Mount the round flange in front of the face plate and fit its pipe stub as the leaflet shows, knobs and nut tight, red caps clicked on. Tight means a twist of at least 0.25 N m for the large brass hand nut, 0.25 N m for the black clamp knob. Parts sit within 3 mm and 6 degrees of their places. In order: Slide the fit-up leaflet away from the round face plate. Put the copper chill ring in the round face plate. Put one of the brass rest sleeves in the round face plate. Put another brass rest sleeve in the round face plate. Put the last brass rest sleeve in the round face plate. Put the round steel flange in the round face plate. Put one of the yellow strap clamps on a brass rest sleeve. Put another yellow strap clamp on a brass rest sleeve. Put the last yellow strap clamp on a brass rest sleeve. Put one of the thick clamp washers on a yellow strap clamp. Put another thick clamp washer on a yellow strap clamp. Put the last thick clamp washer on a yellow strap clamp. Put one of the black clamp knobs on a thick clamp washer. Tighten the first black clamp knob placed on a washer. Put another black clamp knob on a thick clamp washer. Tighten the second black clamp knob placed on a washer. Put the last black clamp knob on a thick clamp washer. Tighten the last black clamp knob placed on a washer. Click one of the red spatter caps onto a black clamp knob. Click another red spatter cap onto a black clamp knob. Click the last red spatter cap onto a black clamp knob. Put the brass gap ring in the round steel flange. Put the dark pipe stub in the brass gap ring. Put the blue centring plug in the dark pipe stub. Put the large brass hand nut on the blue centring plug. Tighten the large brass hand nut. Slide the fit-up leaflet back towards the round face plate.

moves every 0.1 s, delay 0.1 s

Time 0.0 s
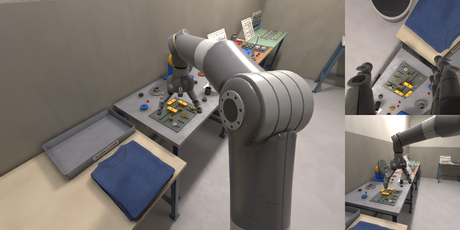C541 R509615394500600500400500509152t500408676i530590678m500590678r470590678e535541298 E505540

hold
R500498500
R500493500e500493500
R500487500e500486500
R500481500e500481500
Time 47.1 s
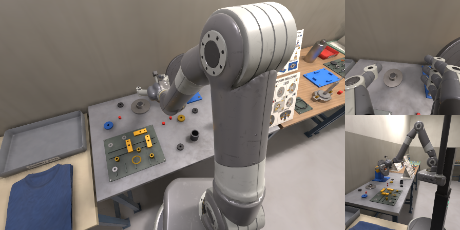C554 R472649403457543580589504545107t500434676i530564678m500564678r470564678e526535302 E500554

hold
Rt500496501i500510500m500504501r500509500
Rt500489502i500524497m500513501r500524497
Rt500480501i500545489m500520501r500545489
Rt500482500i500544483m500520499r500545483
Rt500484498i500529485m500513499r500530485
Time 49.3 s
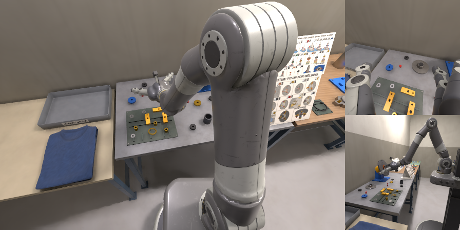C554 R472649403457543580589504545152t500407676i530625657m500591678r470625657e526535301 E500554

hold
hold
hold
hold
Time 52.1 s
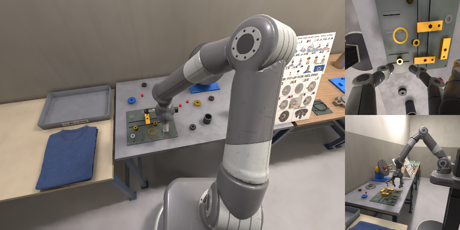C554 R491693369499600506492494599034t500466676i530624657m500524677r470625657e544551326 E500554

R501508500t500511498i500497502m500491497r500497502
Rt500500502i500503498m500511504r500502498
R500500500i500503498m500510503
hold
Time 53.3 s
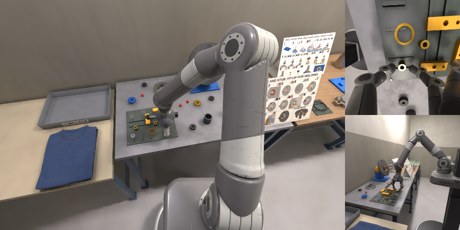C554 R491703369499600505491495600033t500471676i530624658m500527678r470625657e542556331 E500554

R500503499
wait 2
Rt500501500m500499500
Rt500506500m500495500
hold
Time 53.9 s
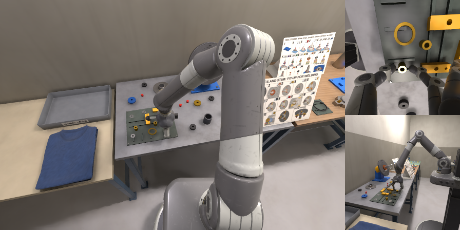C554 R491704369499600505491495599032t500471676i530624658m500526678r470625657e542556332 E500554

Rt500506500m500495500
Rt500506500m500495500
Rt500505500m500495500
Rt500502500m500495500
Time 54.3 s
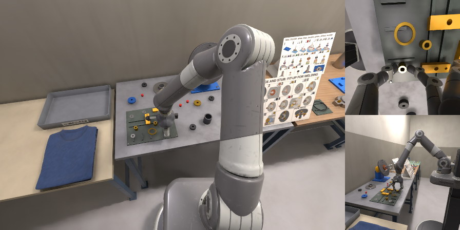C554 R491704369499600505491495599019t500478676i530624658m500521678r470625657e542556332 E500554

Rt500503499i500501499m500495498r500499501
Rt500506497i500498502m500490496r500494505
Rt500510496i500493505m500485494r500493506
Ri500491508r500492506
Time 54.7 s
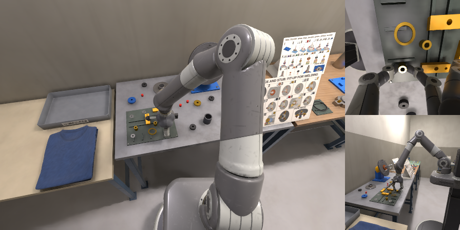C554 R491704369499600505491495599016t500479676i530620661m500519678r470620661e542556332 E500554

Rt500510496i500491507m500485494r500492506
Ri500494504r500492506
Ri500495503r500492505
Ri500495503r500492505
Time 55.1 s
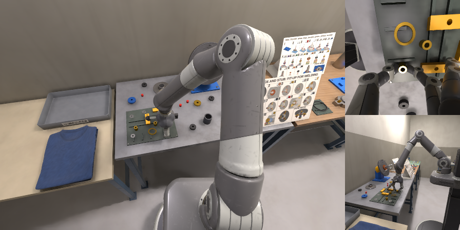C554 R491704369499600505491495599016t500480675i530610669m500519678r470611668e542556332 E500554

Ri500494504r500492505
R500494500i500493504r500492505
R501486501i500495503r500492504
R505481502502501500500r500493503
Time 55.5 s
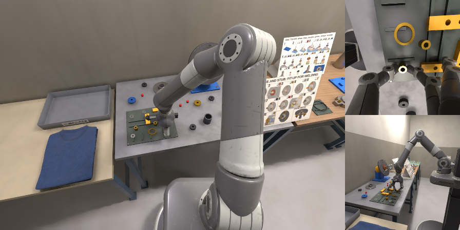C554 R492701369499600505491495599016t500480675i530602673m500519678r470601674e543555330 E500554

R511480505504502501500i500497501r500495502
R520479511508504502500
R531477517513507503500e502473468
R536479519515508504500i500496501r500498501e497473465
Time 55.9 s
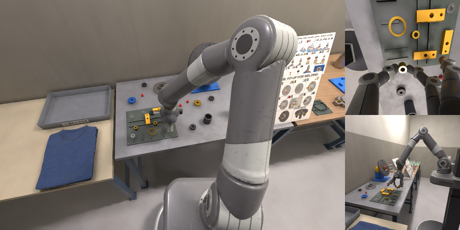C554 R500692374497598518498482598016t500480675i530599674m500519678r470596675e546545320 E500554

R535482518515508504500
R531486517514508504500i500496502
R520490512509505503500
R510495505505502501500
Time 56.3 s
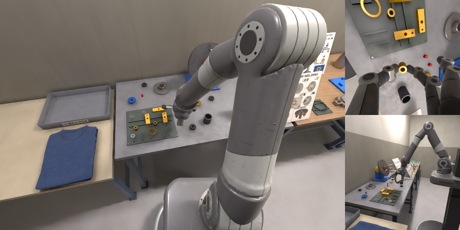C554 R513685382494593536510464593016t500480675i530595676m500519678r470595676e542538309 E500554

R507497504503502501500
R505497503503502501500
R507496504503502500500e491498495
R505496504503501500500e497499497
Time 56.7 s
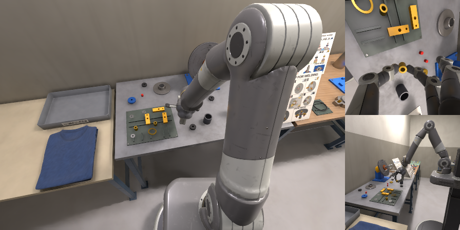C554 R515684383494591540513461591016t500480675i530594677m500519678r470595676e537537307 E500554

R506498504503502501500e497499498
R506499501e503500500
R506499501502502501500e515500502
R507498503503502501500e522501502
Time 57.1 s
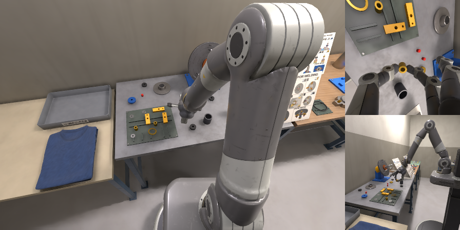C554 R519683384494589544516457589016t500480675i530594677m500519678r470595676e539536306 E500554

R506497504503501502500e523502501
R505496504503501502500e519501500
R505497503503502501500e515501500
R506497503503502501500
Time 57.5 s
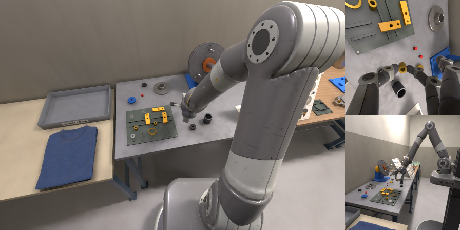C554 R521682386493587548519454586016t500480675i530594677m500519678r470595676e547537307 E500554

R508496505503502502500
R513495508506503504500e526503500
R518493510508504505500
R520492511509505505500
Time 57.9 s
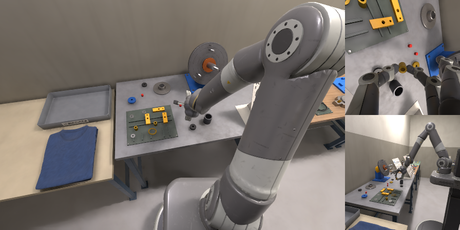C554 R525680389492584554524449582016t500480675i530594677m500519678r470595676e554538306 E500554

R520492512509505505500e530507497
R525491516511507508500e533508497
R532488520514508510500e539511496
R538486523514509512500e544515494
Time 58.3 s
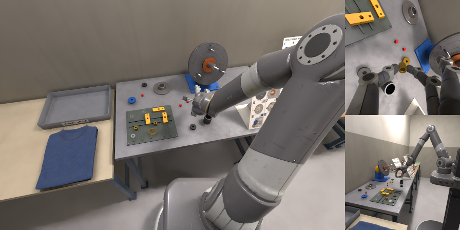C554 R536676396490573567537440571016t500480675i530594677m500519678r470595676e568540305 E500554

R541485525514509514500e552521491
R541484527514509514500e556526488
R542485527512508514500e556530485
R542486529510507513500e551532485
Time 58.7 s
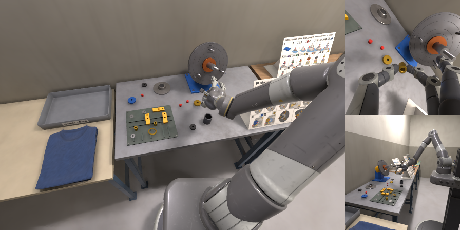C554 R555668409487554583561438550016t500480675i530594677m500519678r470595676e594552300 E500554

R541486530509506512500
R540487531507506511500
R540488531505505511500
R537490532504504510500
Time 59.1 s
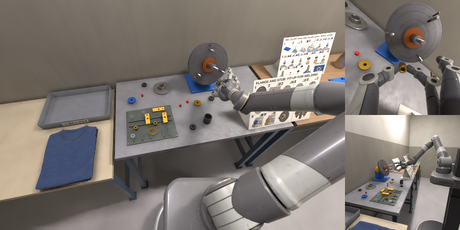C554 R573661423486543589575446538016t500480675i530594677m500519678r470595676e611565294 E500554

R534493533502504508500
R525497531501503506500
R514501528501501504500
R506503521
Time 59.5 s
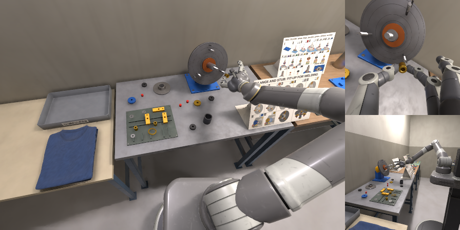C554 R585660437485540590581453534016t500480675i530594677m500519678r470595676e618576296 E500554

R501504514
R498503507500501500500
hold
hold
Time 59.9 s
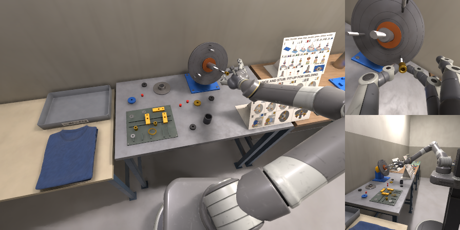C554 R585661441486540591582453533016t500480675i530594677m500519678r470595676e617578299 E500554

hold
R499500500
hold
hold
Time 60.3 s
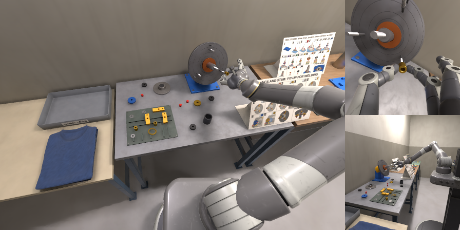C554 R585661441486540591582453533016t500480675i530594677m500519678r470595676e617578300 E500554

hold
R499500500
R497499501501501499500
R496500502502501499500
R497501503
R499502504
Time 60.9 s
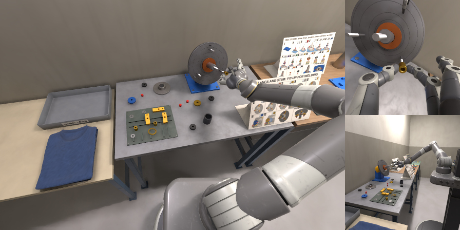C554 R583661441487538591582452532016t500480675i530594677m500519678r470595676e616578301 E500554

R499502505
R498502505
R498502505
R499502504
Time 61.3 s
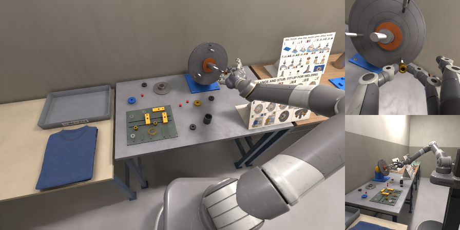C554 R583662444487538591582452532016t500480675i530594677m500519678r470595676e616579303 E500554

hold
hold
R499500501
R497503508
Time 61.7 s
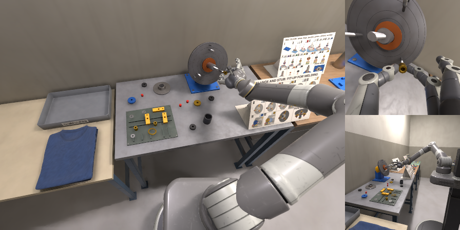C554 R583662444487538591582452532016t500480675i530594677m500519678r470595676e616579304 E500554

R496507514
R495508519
R494508520
R494508520
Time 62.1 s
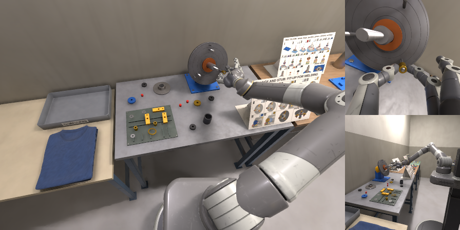C554 R582666451487539591582452532016t500480675i530594677m500519678r470595676e614584310 E500554

R494507519t500508498m500484494
R495506516
R496504511
R497501505
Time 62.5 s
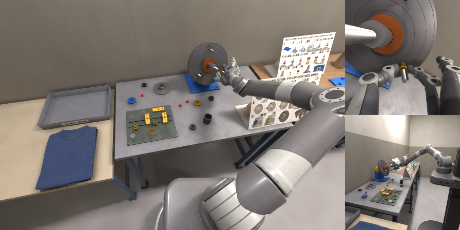C554 R580669458487538591582452532016t500480676i530594677m500519678r470595676e612588316 E500554

hold
hold
R499500500
hold
hold
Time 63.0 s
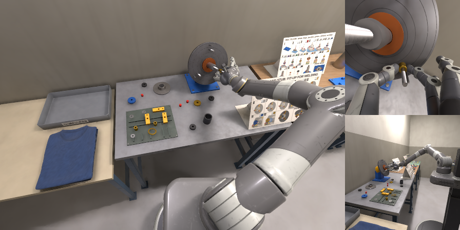C554 R580670459487538591582452532016t500480676i530594677m500519678r470595676e612588316 E500554

R499499500
R500500500
hold
hold
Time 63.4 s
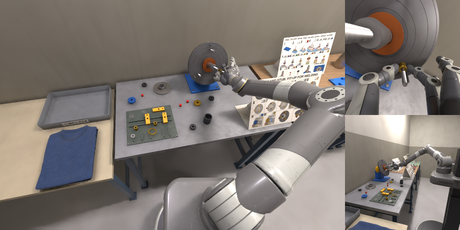C554 R580670459487538591582452532016t500480676i530594677m500519678r470595676e612589316 E500554

hold
Rt500506498m500489496
Rt500502499m500497499
Rt500499500m500501500
Rt500498500m500502500
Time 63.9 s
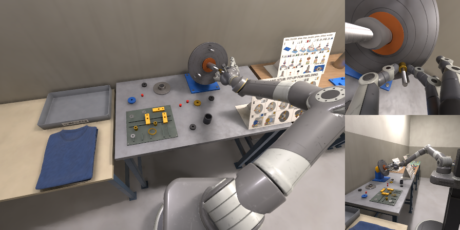C554 R580670459487538591582452532018t500479676i530594677m500520678r470595676e612589316 E500554

Rt500496500m500503500
hold
Ri500502499r500502499
Ri500516492r500515492
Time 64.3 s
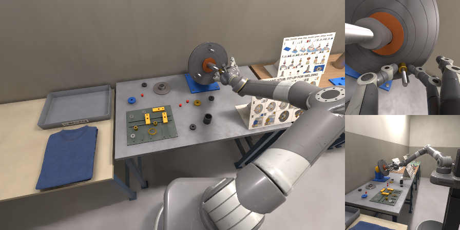C554 R580670459487538591582452532024t500475676i530594677m500523678r470595676e612588316 E500554

R500499498i500523487r500517491
R501494489i500520487r500516490
R502489481i500514489r500515489
R504487475i500508493r500513490
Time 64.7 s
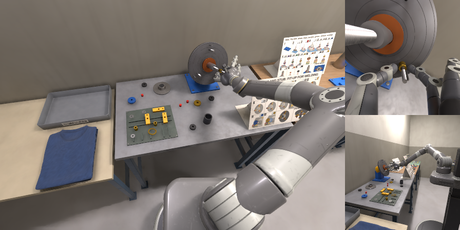C554 R581667454487538592582452531025t500475676i530616664m500523678r470615665e613585313 E500554

R504488474
R501489474499499499500i500505496r500505496
R495490474499498496500i500505496
R484491470499497492500i500505496
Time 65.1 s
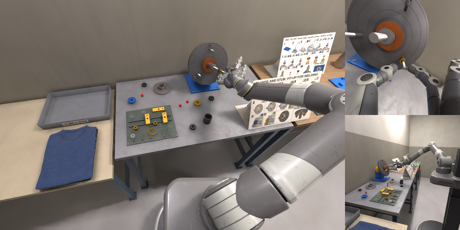C554 R581662442488539591580450533025t500475676i530622659m500523678r470624657e614576304 E500554

R474494467499495488500
R466496466498493485500
R461499467497492482500
R458502469497491480500
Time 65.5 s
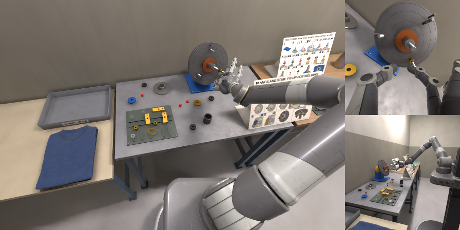C554 R567661427488544589563434541025t500475676i530625657m500523678r470624657e601559302 E500554

R457504471496490479500
R456505473496489477500
R455506474496488476500
R454508475495487476500
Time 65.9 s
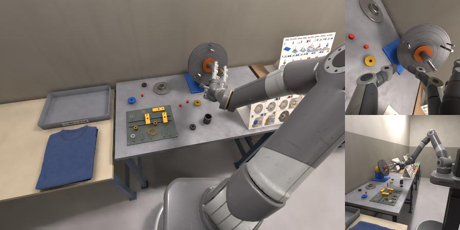C554 R548663415490552585530420552025t500475676i530625657m500523678r470624657e579545306 E500554

R455509477495487477500
R457509478495486477500e454487504
R458510479495486478500e461491503
R459511480495486479500e461493503
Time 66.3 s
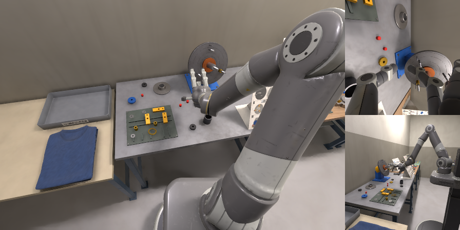C554 R532667406492559580494419559025t500475676i530625657m500523678r470624657e563540307 E500554

R458511481495485479500e460495502
R457511481495485479500e460496502
R457512481495485480500
R456512481494484480500
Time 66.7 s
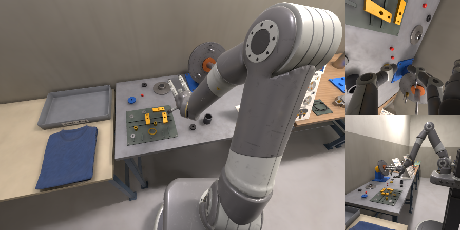C554 R510673396494568573452434557025t500475676i530625657m500523678r470624657e542538309 E500554

R455513481494483480500
R454512480495483481500
R454513479495483482500
R454513480495483483500e469506501
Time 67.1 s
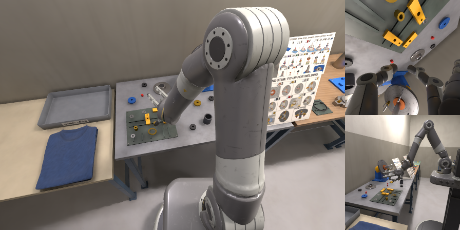C554 R490679387497575567422456545025t500475676i530625657m500523678r470624657e525539309 E500554

R455513481494483484500
R455513481494484486500
R454513480495484487500
R454513480496485487500
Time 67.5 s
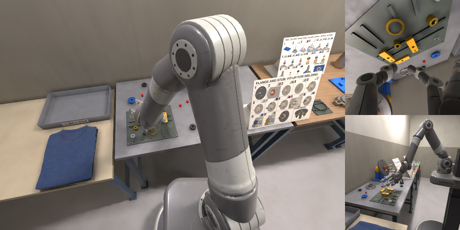C554 R470685378498580560405479525025t500475676i530625657m500523678r470624657e512543309 E500554

R455513481496485488500
R457514483496486490500
R462513485496488492500
R471513489497492494500
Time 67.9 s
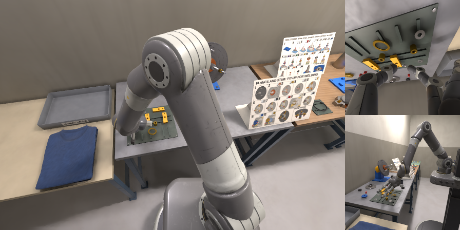C554 R451691370500584555400496505025t500475676i530625657m500523678r470624657e500550311 E500554

R480513494498495496500
R489512498499497498500
R496510501
R500506502500499501500
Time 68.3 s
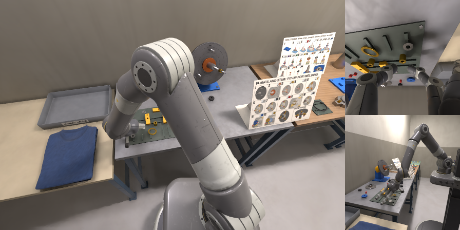C554 R445696368501585553400501500025t500475676i530625657m500523678r470624657e496555314 E500554

hold
hold
hold
R500500500
Rt500496500m500504500
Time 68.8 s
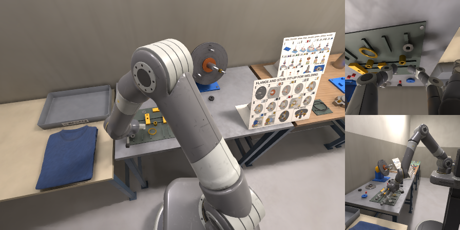C554 R445697368500585553400500500025t500475676i530625657m500523678r470624657e496555315 E500554

hold
hold
hold
hold
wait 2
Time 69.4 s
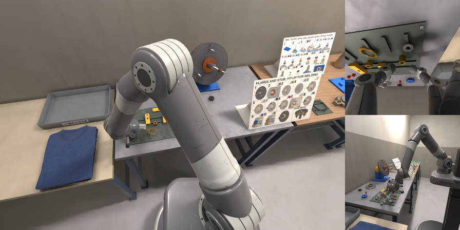C554 R445697368500585553400500500033t500471676i530625657m500527678r470624657e496555315 E500554

R500509502
R499517505
R499518505
R500514504
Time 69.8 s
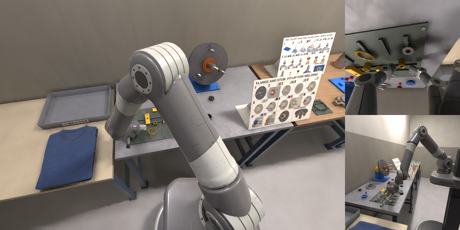C554 R445703370500585553400500500033t500471676i530625657m500527678r470624657e493559317 E500554

R501507502
hold
hold
Rt500505500m500494500
hold
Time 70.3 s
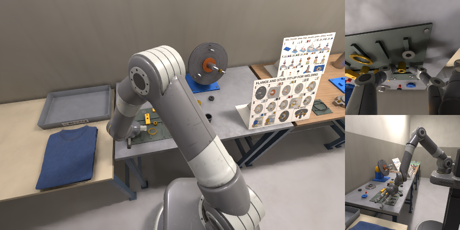C554 R445705371500585553400500500032t500471676i530625657m500527678r470624657e492561318 E500554

Rt500505500m500494500
Rt500506500m500494500
Rt500505500m500494500
Rt500506500m500494500
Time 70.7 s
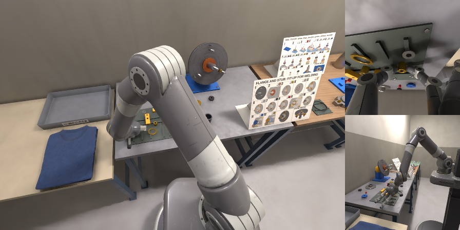C554 R445705371500585553400500500019t500477676i530625657m500519679r470624657e492560318 E500554

Rt500503499i500499501m500496498
Rt500506497i500495504m500490495r500495504
Rt500509496i500493506m500485493r500493506
Ri500493506m500486495r500492506
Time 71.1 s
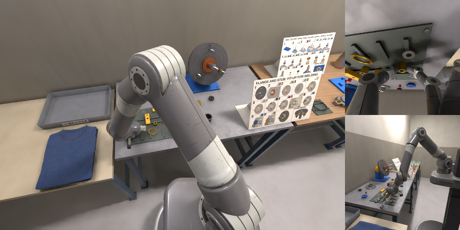C554 R445705370500585553400500500017t500478676i530622659m500518678r470622659e492560318 E500554

Rt500506498i500492506m500492497r500492506
Rt500504499i500492506m500494498r500492506
Ri500492506r500492505
Ri500492505r500492505
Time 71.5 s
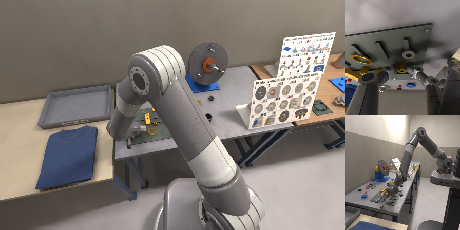C554 R445705371500585553400500500017t500478676i530614666m500518678r470613666e492560318 E500554

Ri500495503r500492505
hold
Ri500497502
hold
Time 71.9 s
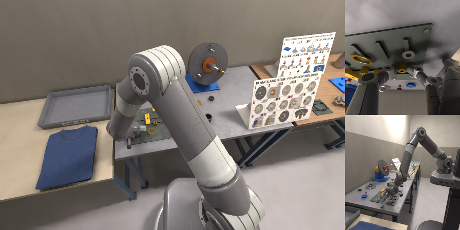C554 R445705370500585553400500500017t500478676i530607671m500518678r470603672e492560318 E500554

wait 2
Rt500505498m500492497r500498501
Rt500506498i500498501m500490497r500496502
Ri500497502m500489496r500495502
Ri500496502r500495502
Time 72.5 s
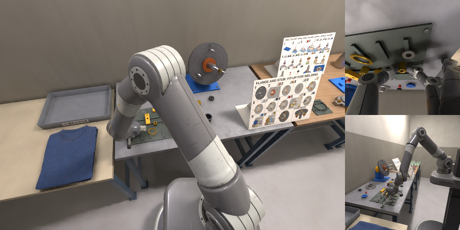C554 R445705371500585553400500500017t500478676i530604672m500518678r470600674e492560318 E500554

Rr500496502
Rt500507498
Rt500508497i500496502m500488495r500498501
Rt500509497i500496502m500486495
Ri500495502
hold
Ri500495502
Ri500494503
R501499500
